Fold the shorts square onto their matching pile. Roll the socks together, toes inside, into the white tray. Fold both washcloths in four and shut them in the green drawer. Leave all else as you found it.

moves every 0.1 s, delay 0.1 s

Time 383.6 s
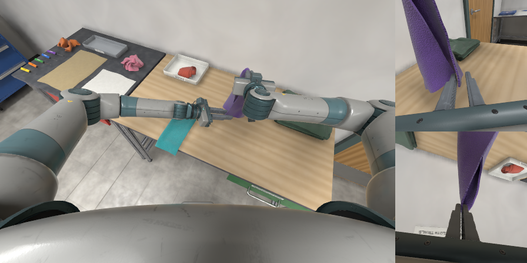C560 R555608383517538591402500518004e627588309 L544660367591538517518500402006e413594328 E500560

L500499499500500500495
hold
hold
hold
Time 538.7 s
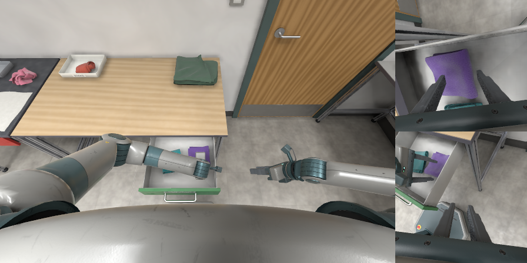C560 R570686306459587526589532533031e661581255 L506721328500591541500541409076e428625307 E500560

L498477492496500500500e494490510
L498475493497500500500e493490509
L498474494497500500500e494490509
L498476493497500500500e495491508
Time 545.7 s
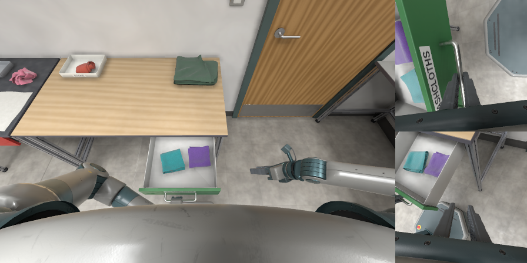C560 R570686306459587526589532533031e661581256 L480725279500588547500547412012e409636283 E500560

L500499512
L500499516e499494512
L500499518e499493513
L500499520e499492514
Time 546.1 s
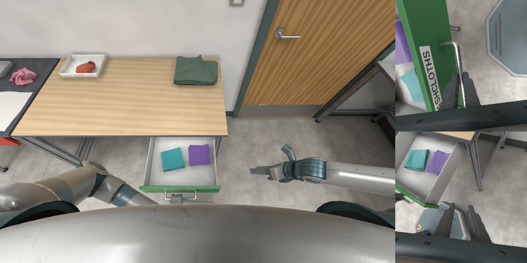C560 R570686306459587526589532533031e661581256 L480725283500588547500547412012e409635286 E500560

L500499522
L500499523
L500499523
L500499524
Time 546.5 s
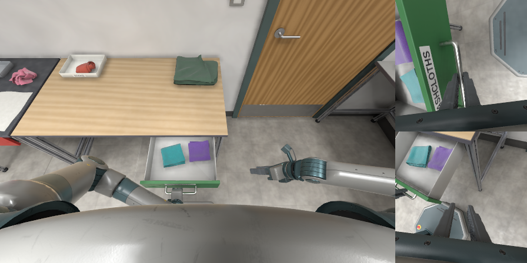C560 R570686306459587526589532533031e661581256 L480725289500588547500547412012e408632289 E500560

L500499525
L500499528e499490516
L500499531e499489517
L500499534e499488518
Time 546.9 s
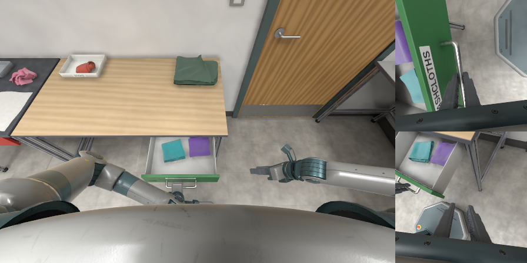C560 R570686306459587526589532533031e661581256 L480725299500589546500546411012e408629294 E500560

L500499536e499488517
L500499538e500487518
L500499540e500487518
L499499541e500487517
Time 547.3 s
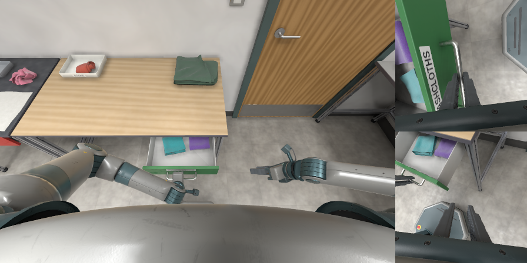C560 R570686306459587526589532533031e661581256 L480725310500589546500546411012e408625300 E500560

L499499541e501487516
L499499540e502487516
L500499539
L500499537
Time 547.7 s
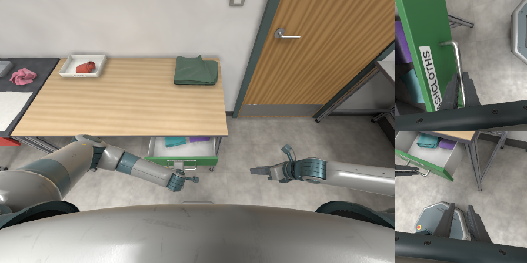C560 R570686306459587526589532533031e661581256 L480725324500589546500546411012e408621305 E500560

L500499535
L500499532
L500499530
L500499526e504492510
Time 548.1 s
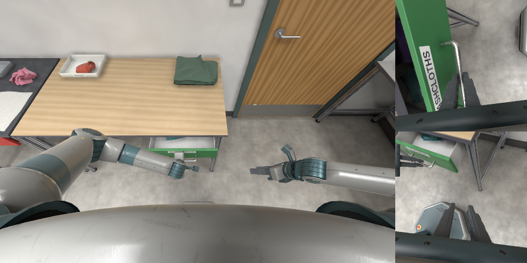C560 R570686306459587526589532533031e661581256 L480725335500589546500546411012e410618309 E500560

L499499522e504493509
L500499519e503494508
L500499516e502495506
L500499514
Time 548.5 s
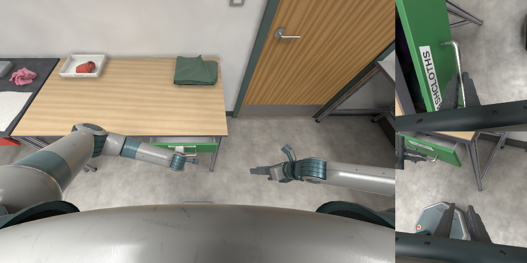C560 R570686306459587526589532533031e661581256 L480725343499589546500546411012e411616312 E500560

L500499514
L500499514
L499499513
L499499512
